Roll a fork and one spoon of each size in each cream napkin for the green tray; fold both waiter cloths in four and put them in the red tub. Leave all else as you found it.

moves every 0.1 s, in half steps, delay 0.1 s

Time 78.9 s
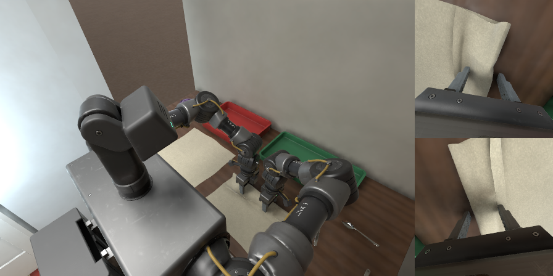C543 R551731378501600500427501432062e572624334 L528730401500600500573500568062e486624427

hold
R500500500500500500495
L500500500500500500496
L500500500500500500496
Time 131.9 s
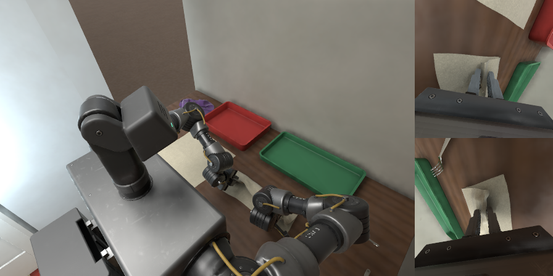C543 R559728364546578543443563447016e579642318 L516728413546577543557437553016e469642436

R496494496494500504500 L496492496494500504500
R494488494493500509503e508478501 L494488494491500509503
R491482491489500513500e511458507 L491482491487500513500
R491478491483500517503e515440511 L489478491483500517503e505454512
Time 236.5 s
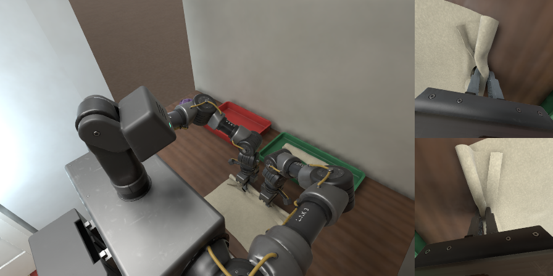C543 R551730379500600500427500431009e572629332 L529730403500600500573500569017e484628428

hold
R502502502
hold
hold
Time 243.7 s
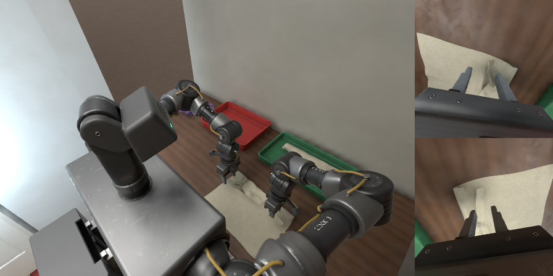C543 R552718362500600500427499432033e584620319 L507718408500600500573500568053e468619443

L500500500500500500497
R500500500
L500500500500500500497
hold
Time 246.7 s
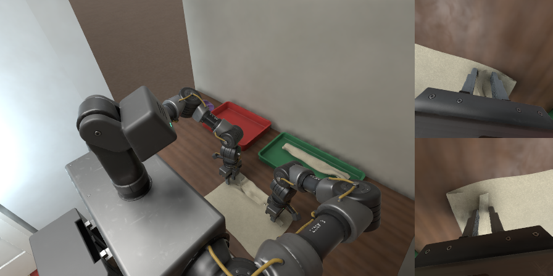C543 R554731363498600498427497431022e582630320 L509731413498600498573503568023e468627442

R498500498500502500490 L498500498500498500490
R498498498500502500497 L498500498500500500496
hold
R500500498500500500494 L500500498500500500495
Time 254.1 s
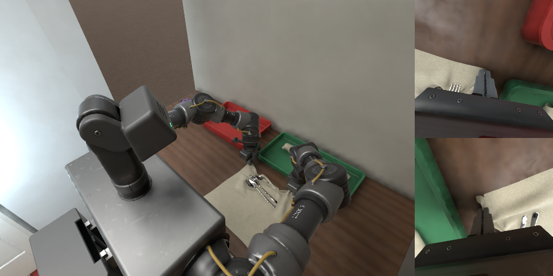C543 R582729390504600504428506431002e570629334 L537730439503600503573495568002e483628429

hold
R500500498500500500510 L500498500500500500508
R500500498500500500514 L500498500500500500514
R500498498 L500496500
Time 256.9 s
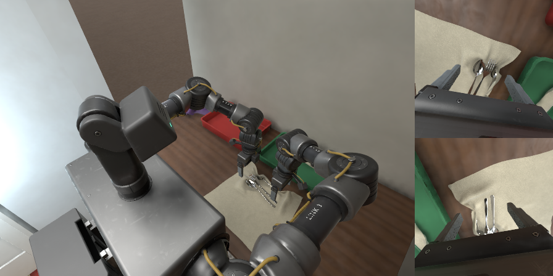C543 R561708381500600501427500432100e578614328 L531708413500600500573500569101e480612434

R506504502498500500485 L508504497500502500483
R512508503498500500470 L518508495500502500466
R521516506 L530516494500504500500
R527520508500500500460 L538520493500504500460
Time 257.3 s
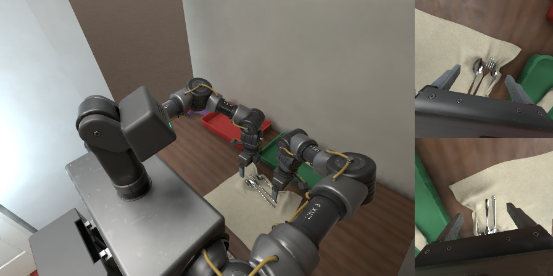C543 R563709382500600500427500432091e577614329 L533709413500600500573500568094e482613433

R529524508500500500472 L542522493500504500463
R529522508500500500472 L544522493500504500461
R529522508 L544522493500504500500
R529522510500500500488 L543522491500506500477
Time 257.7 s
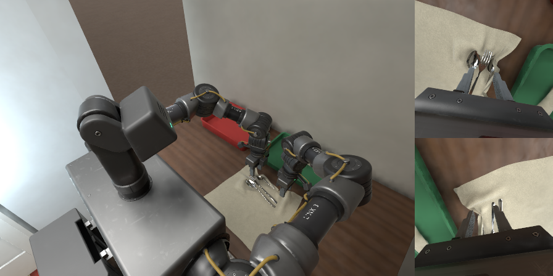C543 R567713383500600499427499432042e577617330 L540713412500600500575500566043e487616427

R529522508 L543522491
R529524508 L539522491500504500500
R523524506 L530524494
R514526505 L522524496
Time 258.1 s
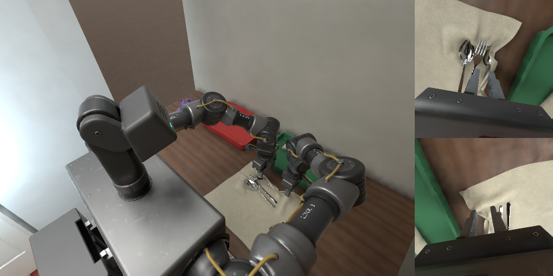C543 R573718385499600499427499432030e575620331 L549718410499600500577501564020e494620418

R504526502e492514505 L510528499500502498500
R500528500e492512505 L502528500
R500524500 L500524502
R500518500 L500518500
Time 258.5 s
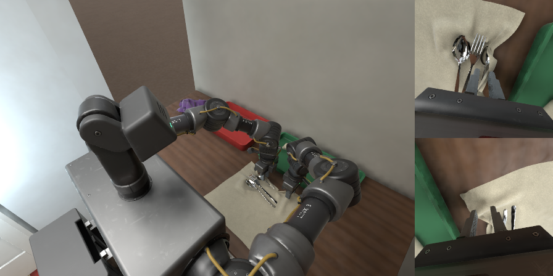C543 R575723385500600499427499432030e573623332 L551723410500600499578500563020e496624413

L500510500
hold
R500500500
hold
hold
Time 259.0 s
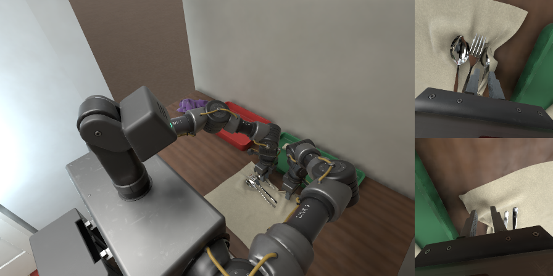C543 R575725385500600499427499432030e573624333 L551725410500600499578500563020e496626413

R500504500 L500504500
R498510498 L500510500
R498516496 L500516500
R498518496 L500518500
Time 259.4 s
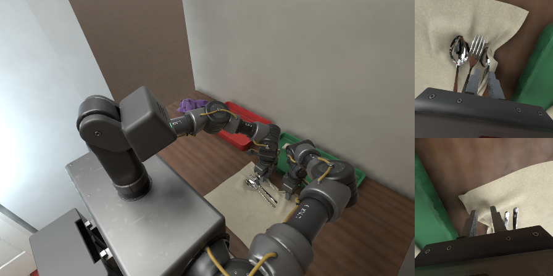C543 R574726385500600499427499432030e573625333 L551726410500600499578500563020e496627412

R498520496 L500520500
R498520498 L500520500
R498518498 L500516500
R498514498 L502512500
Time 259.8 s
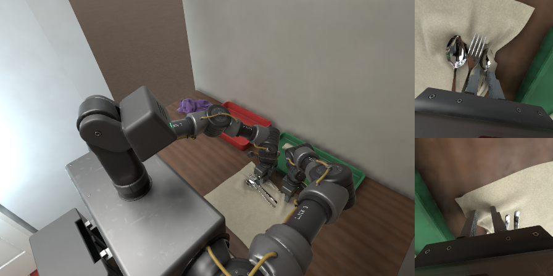C543 R574729385500600499427499432030e572628333 L551729410500600499578500563020e496629411

L500508500
hold
hold
hold
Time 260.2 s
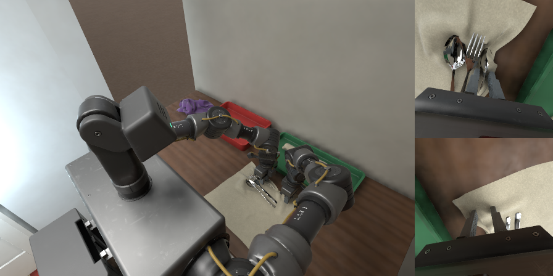C543 R574731384500600499427499432030e572629333 L551730410500600499578500563020e497631410

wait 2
R500502500
R500504500
R500506500
R500504500
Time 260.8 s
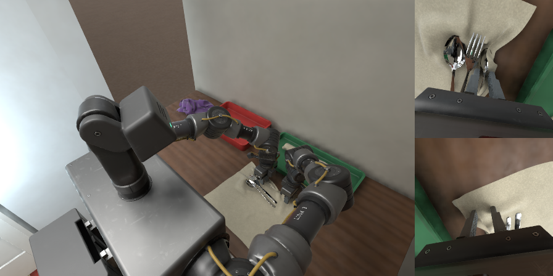C543 R574731384500600499427499432030e571629333 L551730410500600499578500563020e497631410

R500504500
hold
hold
R500504498
hold
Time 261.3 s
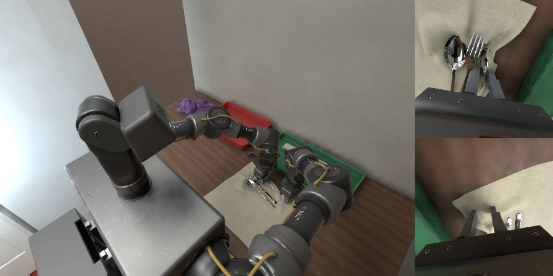C543 R574732384500600500427500432030e571630333 L551730410500600500578500563020e497631410

hold
hold
L500500500500500500495
hold
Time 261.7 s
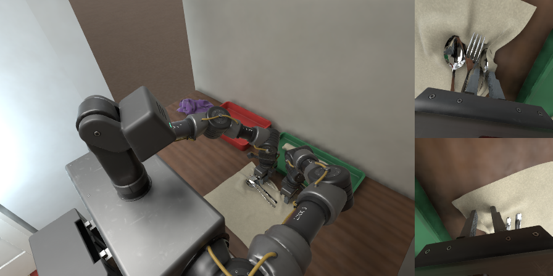C543 R574732384500600500427500432030e571629333 L551730410500600499578500563020e497631410

hold
hold
hold
hold
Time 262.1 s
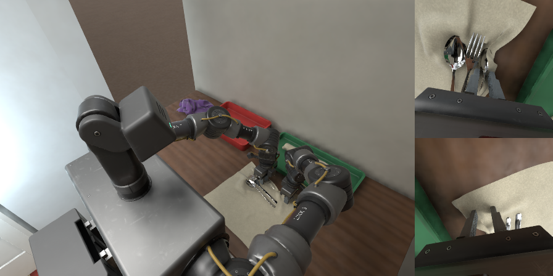C543 R574732384500600500427500432030e572629333 L551730410500600500578500563016e497631410

L502502500500500502495
hold
hold
L500500502500500500497
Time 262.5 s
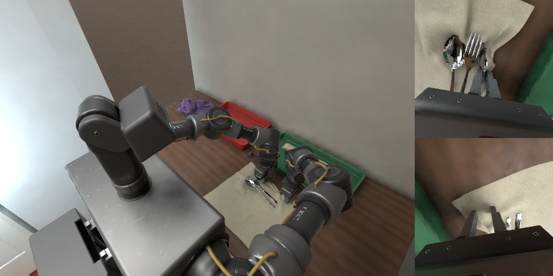C543 R574732384500600500427500432030e572629333 L551731410500600500578500563011e497631409

hold
hold
L500500500500500500497
hold
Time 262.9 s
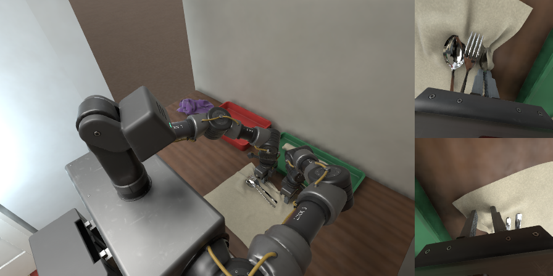C543 R574732384500600500427500432030e572629333 L551731410500600500578500563006e497631409

hold
hold
hold
hold
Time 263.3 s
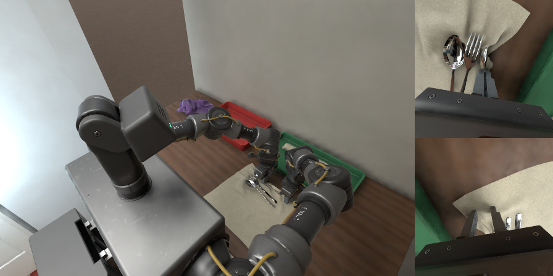C543 R574732384500600500427500432030e572629333 L551730410500600500578500563003e497631409

hold
L500502500500500500504
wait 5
L498498502
L496494504
L495490508
L493488511
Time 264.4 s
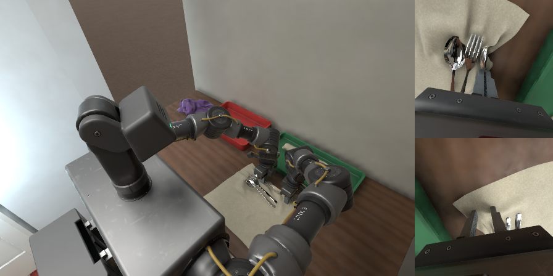C543 R574732384500600500427500432030e572629333 L550730410500600500578500563003e497631410

L493488513
L491488513
L489490513
L487490515
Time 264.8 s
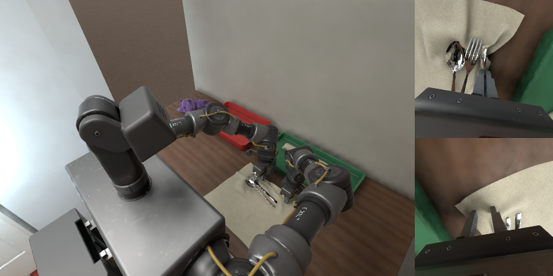C543 R574732384500600500427500432030e572629333 L549728412500600500578500563003e495629413

L485492517
R502504498 L483494517
L483494517e488488521
L483494517e489484519
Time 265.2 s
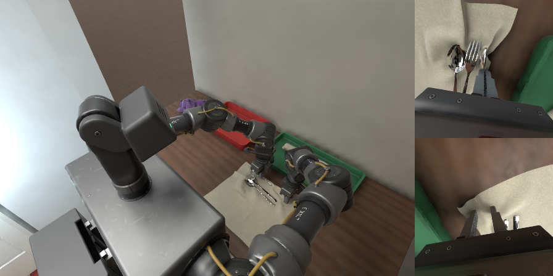C543 R574732385500600500427500431030e572629333 L547727414500600500578500563003e493627416

L485494517
L487494515
L485494517
L485492519
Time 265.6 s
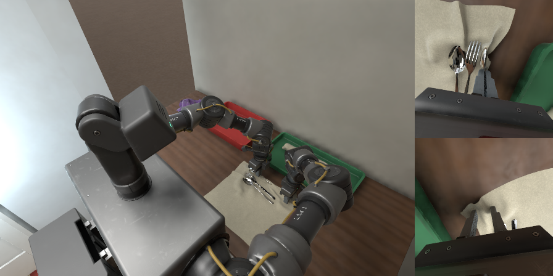C543 R574731385500600500427500431030e571629333 L545726417500600500578500563003e492625419

L485494519
L485494517
L487494515
L489494513
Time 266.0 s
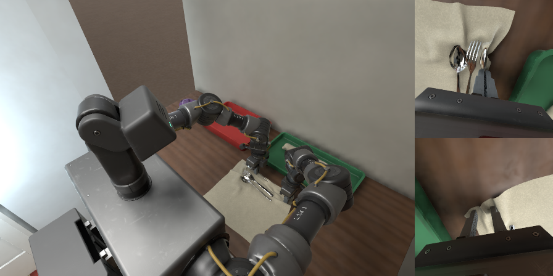C543 R574731385500600500427500431030e571629333 L542725420500600500578500563003e489624423

hold
hold
hold
hold
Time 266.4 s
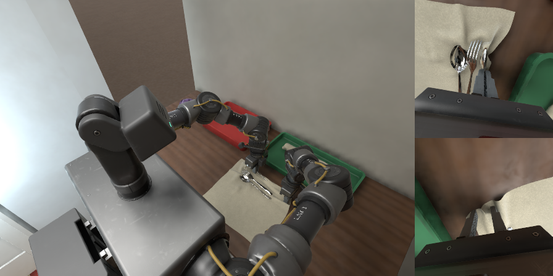C543 R574731385500600500427500431030e571629333 L541724421500600499578500563003e488623424

hold
L500502500
L502504498
L501508492
L503508490
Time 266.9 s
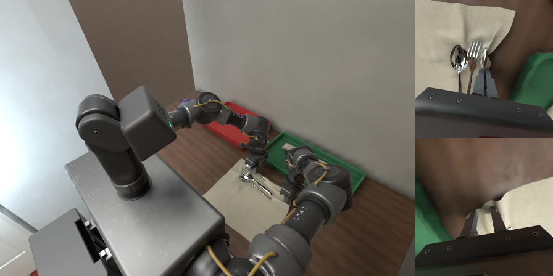C543 R574731385500600500427500431030e571629333 L541725421500600500578500563003e489624424

L505510486
L507510485
L507512487
L505512490
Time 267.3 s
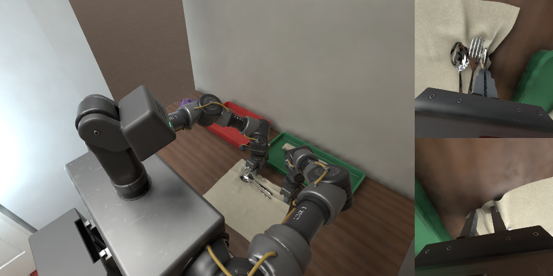C543 R574731385500600500427500432030e571629333 L542726419500600500578500563003e490625422

L504512494
L504512494
L502510496
L502508496
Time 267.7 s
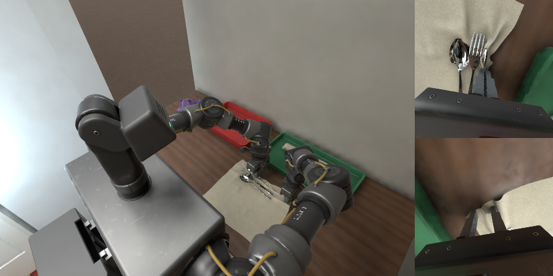C543 R574731384500600500427500432030e571629333 L543728417500600500578500563003e491627420

L502506498
hold
hold
hold
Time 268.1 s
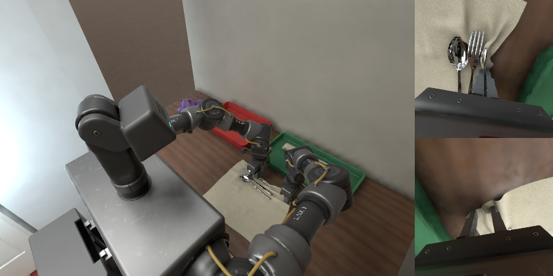C543 R574731384500600500427500432030e571629333 L543730417500600500578500563003e491628419

hold
L500500500500500500510
R500502498 L500500500500500500507
hold
hold
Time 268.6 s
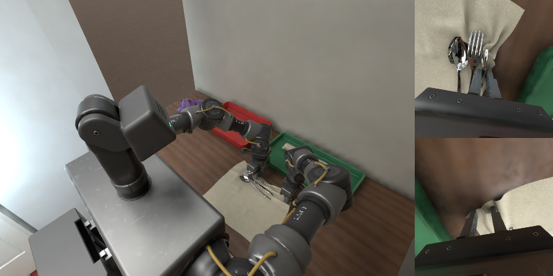C543 R574731384500600500427500432030e571629333 L543730417500600500578500563013e491628420

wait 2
L500500500500500500504
hold
R500500498 L500498500500500500507
R500498498
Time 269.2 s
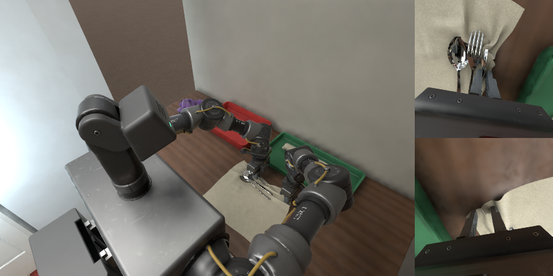C543 R574731384500600500427500432030e571629333 L543730417500600500578500563009e491628420

R500496498
R500494500
R500490500 L500496500
R500486500 L500492500
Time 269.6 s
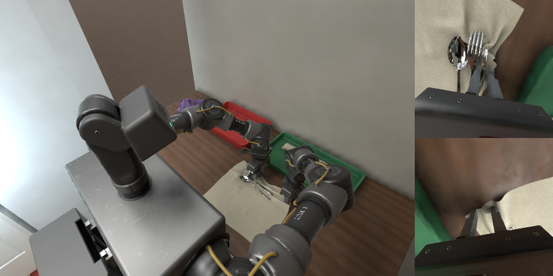C543 R574731384500600499427499432030e572629333 L543729417500600500578500563016e491628420

R500482500 L500484500
R500476500 L498476498
R500472500 L500468498
R500470500 L500464500
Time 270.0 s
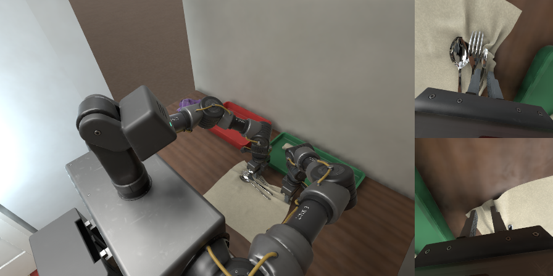C543 R574728384500600499427499432030e573627332 L543727417500600500578500563016e491626421

R500470500500500500509 L500464502500500500511
R496472502 L496466502
R490474505500500500522 L496470500500498500527
R481476509 L490476501500496500500
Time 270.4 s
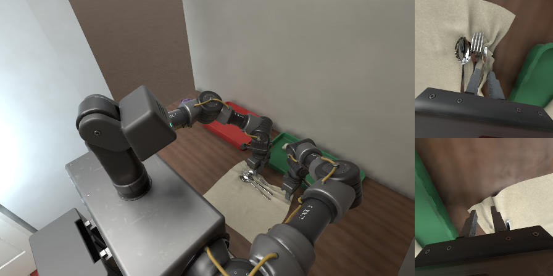C543 R574722384500600499427500432038e574623331 L543720417500600500578500563027e490621423

R475478514500498500513 L486482501500496500518
R469480516 L484484503500496500500
R467482519500500500513 L484486501500496500517
R467482517 L482486501500494500500
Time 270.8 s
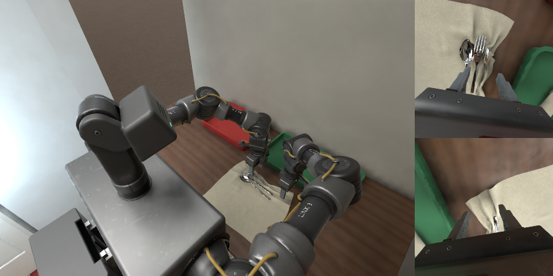C543 R570718387500600500427500431065e573621333 L541716417500600500576500565059e487619426

R469480516500500500513 L482486501500494500517
R469480516 L482486501500496500500
R469482516 L484486503500496500500
R473486514 L486488503
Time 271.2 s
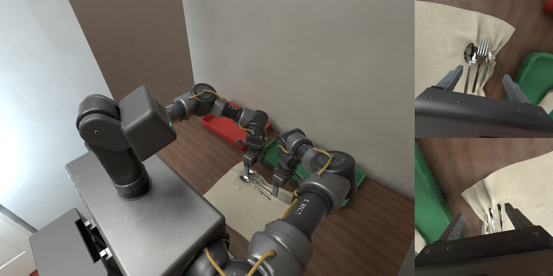C543 R565715389500600500427500431090e571619336 L538714417500600500574500567090e485617430

R481490509 L490490501500496500500
R490494505
hold
hold
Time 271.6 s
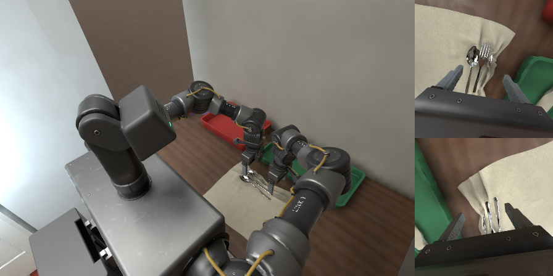C543 R560712392500600500427500431090e569618338 L536712418501600500573499569090e483616432

R504504500500500500487 L497504508500500500488
R510508501500500500474 L492510521500502500475
R516514501 L487516535e491498511
R522518500500500500474 L485518543500500500472e487502513
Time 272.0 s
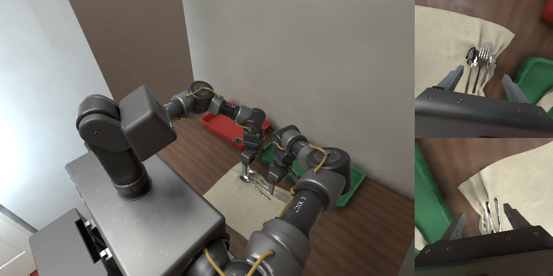C543 R561713392500600500427500431078e569618338 L535713419500600500573500569080e482616432

R526520500 L484520551
R526520500502502500487 L482520550500500500487
R524520502 L480522552
R524520502500500500495 L482520550500502500495
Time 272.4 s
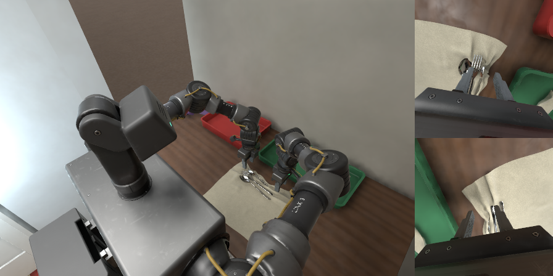C543 R565716392500600500427499431045e569620337 L533716427500600500573500569045e479617435

R522520500500500500500 L484522547
R520522500 L485522541
R516524499 L488524527
R508526499 L495526514
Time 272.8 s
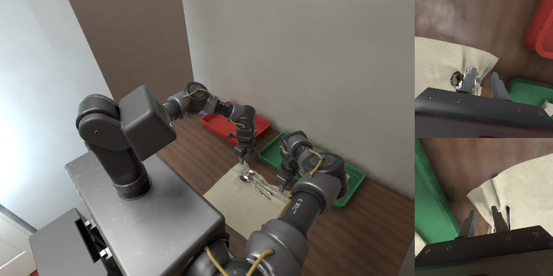C543 R569721392500600500427500432034e568623338 L529721437500600500573500568035e476620437

R502526500 L498528504
R500528500 L500528502
R500528500 L500528500
R500528500 L500526500
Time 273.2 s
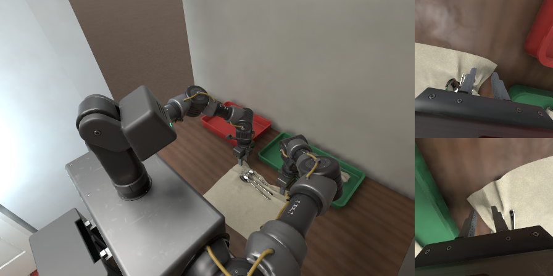C543 R570725392500600500427500432034e566627338 L528725438500600500573500568035e476623436

R500524500 L500524498
R500516500 L500518498
R500510500
hold
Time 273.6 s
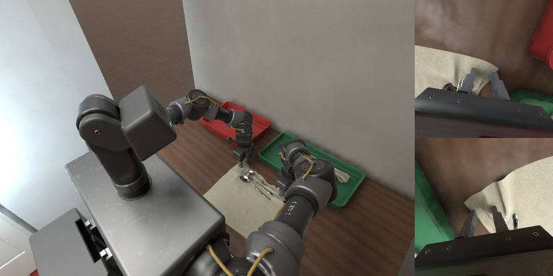C543 R570730392500600500427500432034e564630339 L528730439500600500573500568035e477627435

hold
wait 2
R500502500 L500502500
L500504500
R500504500 L500506500
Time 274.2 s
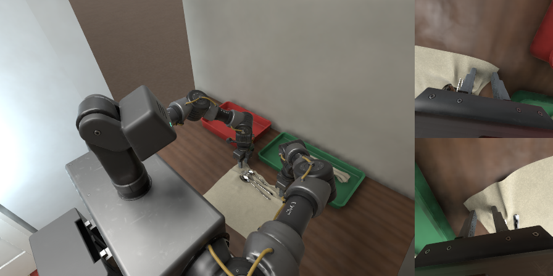C543 R571731392500600500427500432034e564631339 L528731438500600500573500568035e477627435

R500504500 L500506500
R500506498 L500506500
R500506500 L500506500
R500506500 L500508500
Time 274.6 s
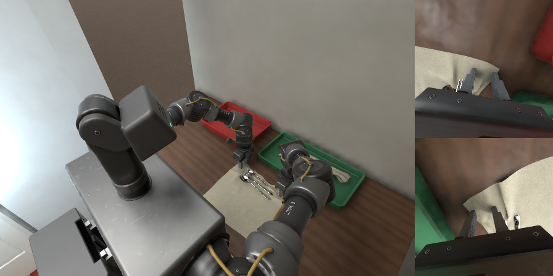C543 R571731392500600500427500432034e564632339 L528732439500600500573500568035e477628434

hold
L500506500
R500506500498500500494 L500506500500500502493
R498506498
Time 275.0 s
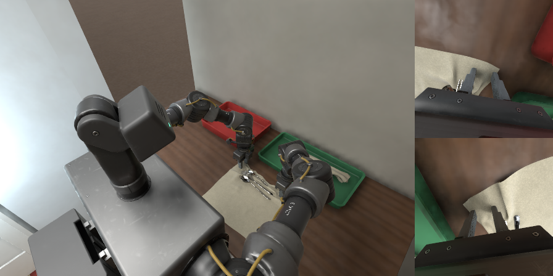C543 R571731392500600500427500432034e563632339 L528732438500600500573500568035e477628434

R498504498500500500490 L498506498500500500490
R498504496 L496506498
R496506496500500502494 L496506496498500500493
R496504496 L496506496
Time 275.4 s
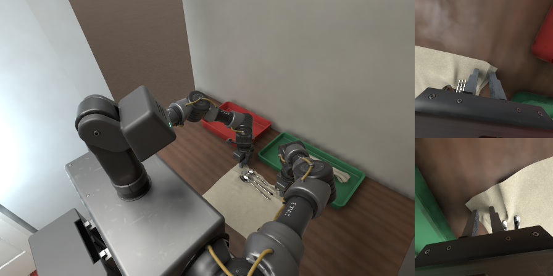C543 R570731392501600501427501432019e564632339 L528732438500600500573500568019e477628434

R496504496498500500495 L496506496500500500496
R496506494498500500500 L494506496
R496506494498500500495 L494506496500500500495
R496504494 L494506496
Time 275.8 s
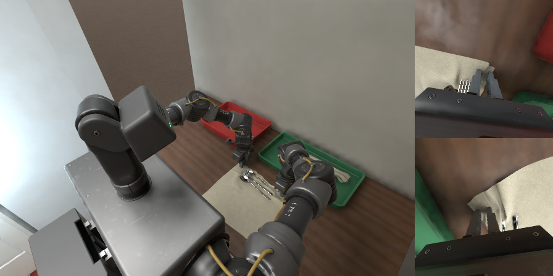C543 R570731392501600500427501432008e564631339 L528732438500600500573499568009e477628435

R496504494498500502497 L496506496498500502497
R496506496 L496506496
R496506496 L496506496500500502495
R496506496500500500500 L496506494500500500500
